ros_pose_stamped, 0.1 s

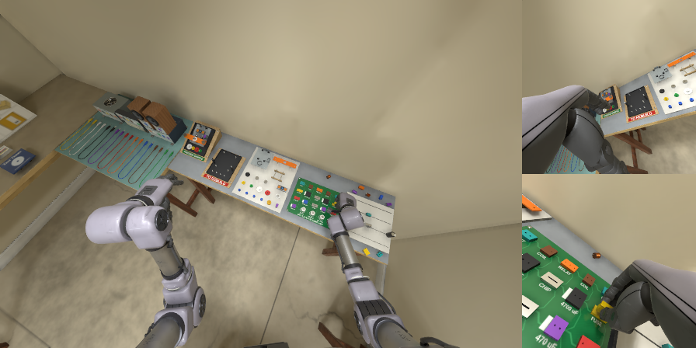R 437 -426 44, 8 -3 -100, 87 -48 8, 2, tips 14 38 123, 21 55 125, 5 55 125, -12 43 56, -28 40 51. L 428 264 373, 7 6 -100, -99 15 -6, 96, tips 15 12 123, 26 -105 124, 5 -106 125, -16 -106 122, -40 -102 103. Base. Head -6 64. Camera 221 -6 930, 43 -4 -90, -10 -100 0
right_pose: {position: {x: 0.4372, y: -0.4259, z: 0.0442}, orientation: {x: 0.861, y: 0.507, z: 0.024, w: 0.035}}
right_gripper: {position: 0.0021}
right_thumb: {thumb_x: 0.0144, thumb_y: 0.0377, thumb_z: 0.1235}
right_index: {index_x: 0.0211, index_y: 0.0548, index_z: 0.1252}
right_middle: {middle_x: 0.0050, middle_y: 0.0548, middle_z: 0.1246}
right_ring: {ring_x: -0.0117, ring_y: 0.0427, ring_z: 0.0562}
right_little: {little_x: -0.0278, little_y: 0.0403, little_z: 0.0508}
left_pose: {position: {x: 0.4277, y: 0.2644, z: 0.3734}, orientation: {x: -0.651, y: 0.758, z: 0.002, w: 0.045}}
left_gripper: {position: 0.0960}
left_thumb: {thumb_x: 0.0150, thumb_y: 0.0122, thumb_z: 0.1230}
left_index: {index_x: 0.0259, index_y: -0.1054, index_z: 0.1244}
left_middle: {middle_x: 0.0050, middle_y: -0.1062, middle_z: 0.1253}
left_ring: {ring_x: -0.0161, ring_y: -0.1063, ring_z: 0.1217}
left_little: {little_x: -0.0397, little_y: -0.1019, little_z: 0.1032}
base: {forward: 0.0000, left: 0.0000, turn_left: 0.000}
head: {pan: -0.099, tilt: 1.122}

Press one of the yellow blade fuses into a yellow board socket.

right_pose: {position: {x: 0.4353, y: -0.4247, z: 0.0372}, orientation: {x: 0.861, y: 0.507, z: 0.024, w: 0.034}}
right_gripper: {position: 0.0000}
right_thumb: {thumb_x: 0.0216, thumb_y: 0.0799, thumb_z: 0.0978}
right_index: {index_x: 0.0191, index_y: 0.0301, index_z: 0.1123}
right_middle: {middle_x: 0.0050, middle_y: 0.0337, middle_z: 0.1114}
right_ring: {ring_x: -0.0117, ring_y: 0.0434, ring_z: 0.0554}
right_little: {little_x: -0.0274, little_y: 0.0395, little_z: 0.0511}
left_pose: {position: {x: 0.4275, y: 0.2646, z: 0.3733}, orientation: {x: -0.651, y: 0.758, z: 0.002, w: 0.045}}
left_thumb: {thumb_x: 0.0150, thumb_y: 0.0119, thumb_z: 0.1231}
left_little: {little_x: -0.0395, little_y: -0.1022, little_z: 0.1035}
base: {forward: 0.0001, left: 0.0001, turn_left: 0.000}
